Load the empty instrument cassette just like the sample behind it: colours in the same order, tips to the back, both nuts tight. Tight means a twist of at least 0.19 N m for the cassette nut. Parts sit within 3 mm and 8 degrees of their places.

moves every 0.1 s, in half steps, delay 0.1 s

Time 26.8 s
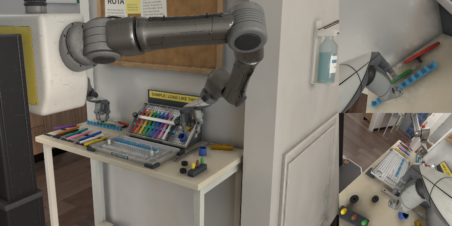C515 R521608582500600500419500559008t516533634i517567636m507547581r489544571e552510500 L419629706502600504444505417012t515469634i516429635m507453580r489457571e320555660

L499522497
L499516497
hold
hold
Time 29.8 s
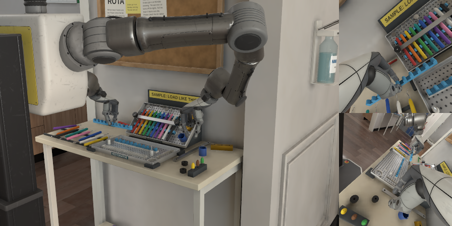C515 R521608582500600500419500559008t516533634i517567636m507547581r489544571e552510500 L438618657503600505444506418000t517461634i517439635m507451568r489453560e336572658

L551500372t500489497e606570465
L548502375t500490497e608568457
L546504381t500490497e606560450
L538520399t500490497e583550451
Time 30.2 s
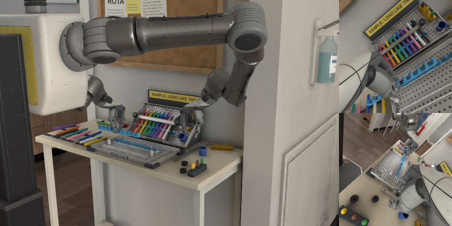C515 R522608582500600500419500559008t516533634i517567636m507547581r489544571e552510500 L448618631504600505443506418000t517461634i517438635m507451568r489453560e357586651

L526544424t500490497e549538456
L513552456497502501500t500490497
L505542480t500490497
L499524496t500490497
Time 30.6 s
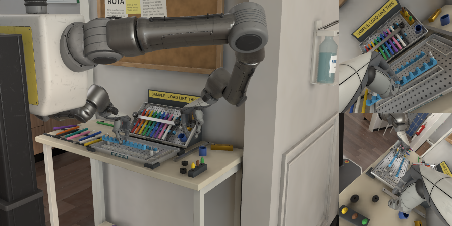C515 R522608582499600500419500559008t516533634i517567636m507547581r489544571e552510500 L455625614503600505443505418000t517461634i517438635m507451568r489453560e368595642

Lt500490497
Lt500490497
Lt500490497
Lt500490497
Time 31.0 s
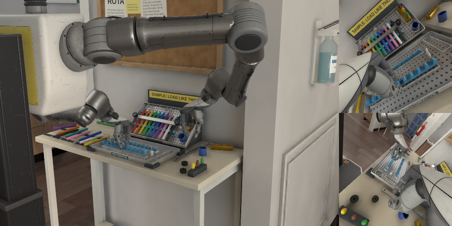C515 R522608582499600500419500559008t516533634i517567636m507547581r489544571e552510500 L455629614503600504442505418000t517461634i517438635m507451568r489453560e368596641

Lt500490497
L496500501t500490497
L495500502t500490497
Lt500490497i502511496
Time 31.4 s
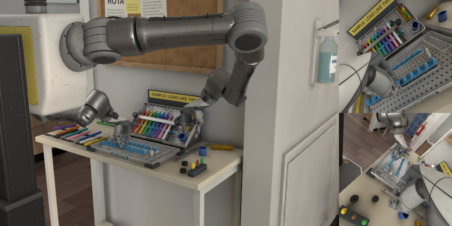C515 R522608582499600500419500559008t516533634i517567636m507547581r489544571e552510500 L455629614503600504442505418000t517461634i517438635m507451568r489453560e367596641

Lt500490497
Lt500490497
Lt500489497
Lt500489497
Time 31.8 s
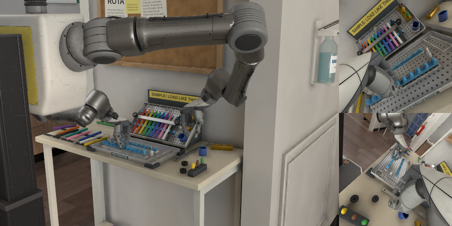C515 R522608582499600500419500559008t516533634i517567636m507547581r489544571e552510500 L455629614503600504442505418000t517462634i517439635m507451568r489453560e367596641

L496502499503500499500t500489497
L496506499t500489496
L498508499502498501500t500489496
L498508499t500489496
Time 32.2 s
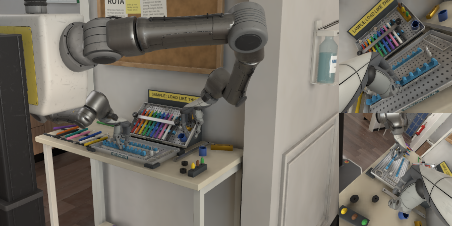C515 R522608582499600500419500559008t516533634i517567636m507547581r489544571e552510500 L454630614503600505443506418000t517462634i517439635m507451568r489453560e367596641

L498508499t500489497
L498508499t500489497
Lt500489497
Lt500489496
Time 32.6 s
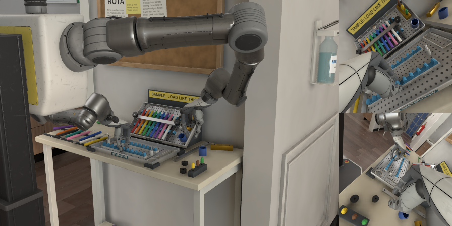C515 R522608582499600500419500559008t516533634i517567636m507547581r489544571e552510500 L455632614503600505443506418000t517462634i518439635m507451568r489453560e367597640

Lt500489497
Lt500489497
Rt500499500i499502500 Lt500492498i501508498
Rt499495500i499505500 Lt500497499i500503499
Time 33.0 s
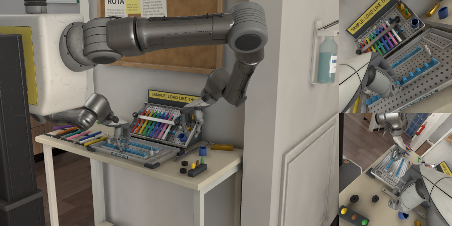C515 R522608582499600500419500559008t516533634i517567636m507547581r489544571e552510500 L455632614503600505443506418000t517462634i517439635m507451568r489453560e367597640

Rt499492500i500509500 Lt500500499i500499500
Ri500507500 Lt500501500
Li500499500
Lt500501500
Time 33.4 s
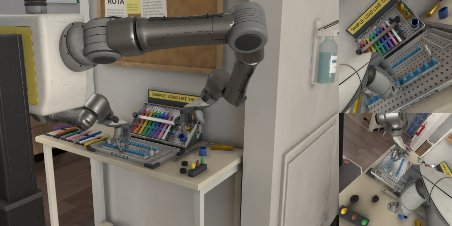C515 R522608582499600500419500559019t514526634i517576636m507547581r489544571e552510500 L455632614503600505443506418003t516463634i517437636m507452568r489453560e367597640

Lt500503500i500497500
hold
Lt500503500
Lt500501500m500500502r500501502
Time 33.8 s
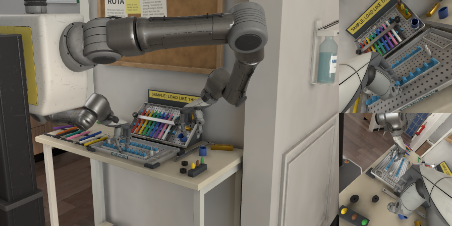C515 R522608582499600500419500559020t514525634i517576636m507547581r489544571e552510500 L455632614503600505443506418007t516466634i517434636m507452568r489453560e367597640

R499498502501504498500 Li499499500m500501505r500503506
R509496516503516497500 L496490499r500503507
R522494533504534495500 L496476501m499501507r500502507
R545492558507564492500 L494452504500504500500m499500505r500501505e509484518
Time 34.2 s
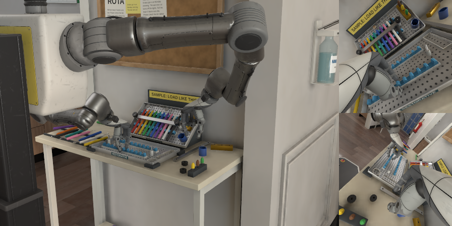C515 R523608584501600501424500565020t514525634i517576636m507547581r489544571e552510500 L454631614503600505443506418008t516467634i517433636m507453572r489456567e367597640

R561494579508590488500 L488438511500510500500m499499504e503474533
R568496590507600486500 L471448524500522500500m500500502r500500502e465456551
R565496593507594486500 L453466539500534500500m500500502e422440566
R573506593505580485500e465422668 L431482558498550499500m500500502e371406578
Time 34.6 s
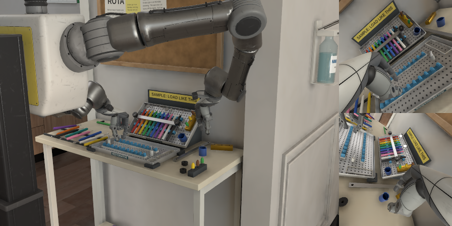C515 R537608600508600501476501597020t514525634i517576636m507547581r489544571e552501510 L451620617503600505434506425008t516467634i517433636m507453577r489457571e365592646

R584530593502566484500e469486644 L413492573498568499500m500500502e326364579
R575558577500546487500e484544607 L402496580498578499500m500500502e309326562
R555580555501528492500e498584567 L399498581498580499500e324306538
R533574533502514494500e505588534 L398498581498582499500e359300516
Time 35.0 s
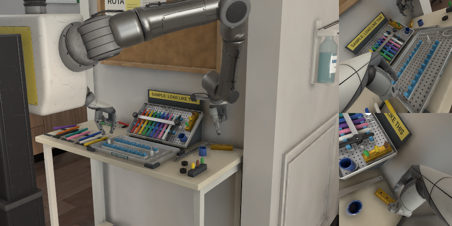C515 R552616617515599497517501599020t514525634i517576636m507547581r489544571e547496538 L434619633505600503407506464007t516467634i517433636m507453580r489457571e334566661

R515552512e507564511 L399498583496582499500e406304507
R503524503501502496500e504534501 L412496575497568497500
L435494558495548496500
R498500499 L454498541496536499500
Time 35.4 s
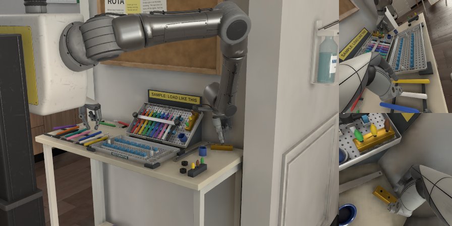C515 R555626620516599496521501598020t514525634i517576636m507547581r489544571e548508542 L416619648507600500401506515007t516467634i517433636m507453580r489457571e313529663

L460500535497532501500
L463500534499530502500
L457508544500536500500e598400534
L445522553500544500500e591440532
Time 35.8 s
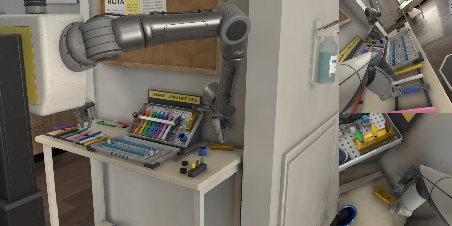C515 R555626621517599496521500598020t514525634i517576636m507547581r489544571e548508542 L408619655508600498407508537007t516467634i517433636m507453580r489457571e320509667

L443530548499542504500e564484522
L456534529498530506500e531516515
L475526512499516504500
L490510503
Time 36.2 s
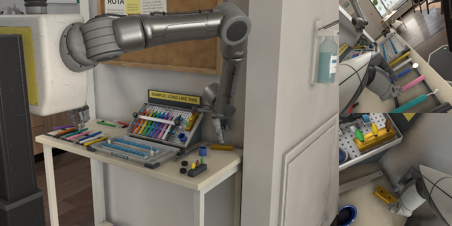C515 R555626621517599496521500598020t514525634i517576636m507547581r489544571e548509542 L399625664506600496419508559007t516467634i517433636m507453580r489457571e331504671

hold
hold
hold
hold
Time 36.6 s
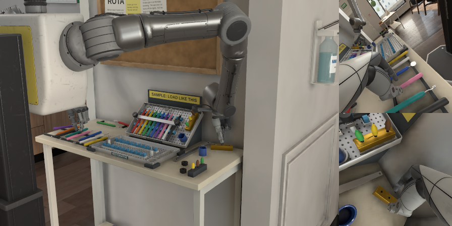C515 R555626620517599496521500598020t514525634i517576636m507547581r489544571e548508542 L398626664506600496420507560007t516467634i517433636m507453580r489457571e332505671

L499500497
L499500496
hold
L501498496
hold
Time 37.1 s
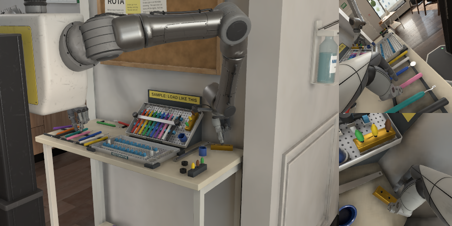C515 R555626621517599496521500598020t514525634i517576636m507547581r489544571e548508542 L398626664506600496420507560007t516467634i517433636m507453580r489457571e332505671

hold
R499506497
R501514496500498500500
R501522496e505534491
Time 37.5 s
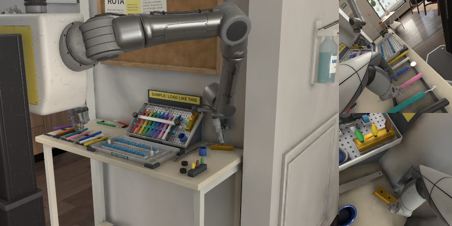C515 R555626621517599496521500598020t514525634i517576636m507547581r489544571e548509542 L398626664506600496420507560007t516467634i517433636m507453580r489457571e332505671

R501524498
R499522496
R498514499
R499506497
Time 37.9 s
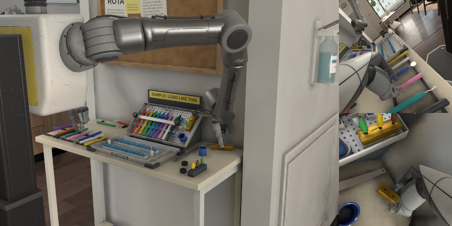C515 R555631620517599496520501598020t514525634i517576636m507547581r489544571e549515540 L398626664506600496420507560007t516467634i517433636m507453580r489457571e332505671

hold
hold
hold
Rt501505500i500496500
Rt501506500i500495500
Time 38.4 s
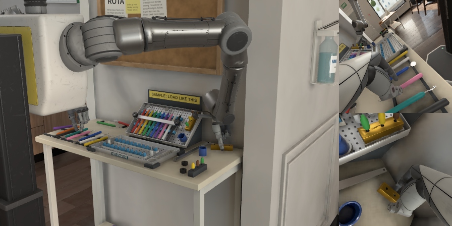C515 R555632620517599496520500598020t514525634i517576636m507547581r489544571e549516540 L398626664506600496420507560007t516467634i517433636m507453580r489457571e332505671

Rt501506500i500495500
Rt501505500i500495500
Rt501504500i500495500
Rt501504500i499500500
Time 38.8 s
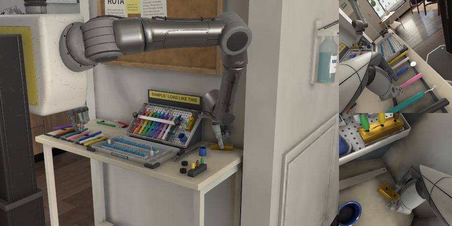C515 R555632620517599496520500598011t515532634i517571636m507547581r489544571e549516540 L398626664506600496420507560007t516467634i517433636m507453580r489457571e332505671

Rt500502499i500496499m500500499
Rt500506498i501491498m500500498r500500498
Rt501510497i502487496m500500496r500500497
Rt501511497r500500497
R499492497t501512497i502488497m500500497r500500497e502506494
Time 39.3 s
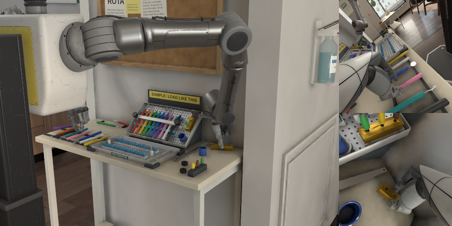C515 R555632620517599496520500598009t516533634i517569636m507547578r489544570e549516540 L398626664506600496420507560007t516467634i517433636m507453580r489457571e332505671

R499482497t501513497i501489497m500500497r500500497
R498462495t501513497m500500497r500500497
R492436493501496498500t501512497m500500497r500500497e504458476
R472428477501490498500t501512497m500500497r500501497e509464456
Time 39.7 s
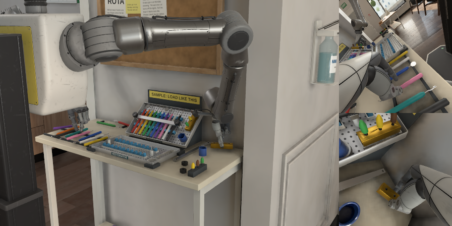C515 R555629620517599496520500598008t516533634i516568636m507547574r489544566e549514538 L398626664506600496420507560007t516467634i517433636m507453580r489457571e332505671

R444444455500482500500t501512497m500500497r500501497e512474443
R421466436500474500500t501512497m500500497r500501497e510484440
R404488422499466502500t501512497m500500497e509500438
R397498418499462502500t501512497m500501497r500501498e507502443
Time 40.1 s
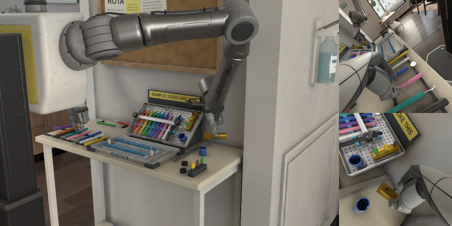C515 R545617613518598499509500600008t516533634i516568636m507547571r489545562e551507527 L398626664506600496420507560007t516467634i517433636m507453580r489457571e332505671

R397500418499460502500t501512497e505504451
R406502429499454502500t501512497m500501499e504506459
R427502449499444502500t501512497e502508469
R450500472499432502500t501512497
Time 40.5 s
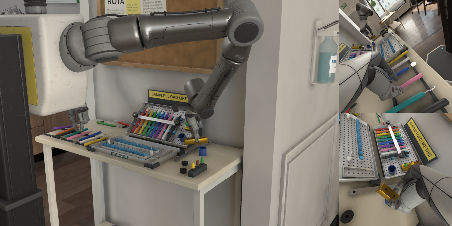C515 R523617596518598505475499597009t516533634i516568636m507548568r489546560e553508513 L398626664506600496420507560007t516467634i517433636m507453580r489457571e332505671

R468502489497418501500t500512497
R481502500497410501500t500512497
R486500504497406503500t500512496
R486500504497406501500t500512496
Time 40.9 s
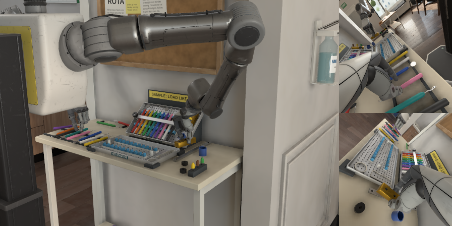C515 R516617595514598513432500573009t516533635i516568636m507548568r489546560e553510512 L398626664506600496420507560007t516467634i517433636m507453580r489457571e332505671

R485500505497406501500t500512497e499534552
R485500507497406501500t500512497e497528569
R485500505497406501500t500512497e489522585
R485498507497406501500t500512497e485508598
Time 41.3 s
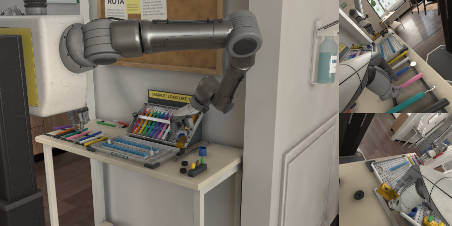C515 R513617596503598518401500514009t516533634i516568635m507548568r489546560e553516521 L398626663506600496420507560007t516467634i517433636m507453580r489457571e332505671

R485502507498406499500t500512497
R483496511498406499500t500512497
R482500509497406497500t500512497
R484500509497406497500t500512497
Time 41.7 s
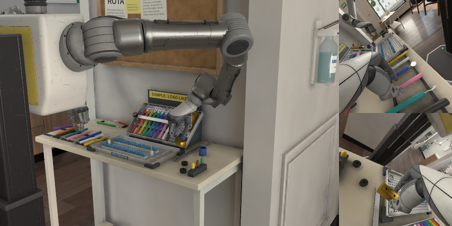C515 R509617598490598516414500450009t516533634i516568635m507548568r489546560e549517539 L398626664506600496420507560007t516467634i517433636m507453580r489457571e332505671

R484500509497406497500t500512497
R484500509499406497500t500512496e449494599
R484498509499406497500t500512496
R484498509499406497500t500512496
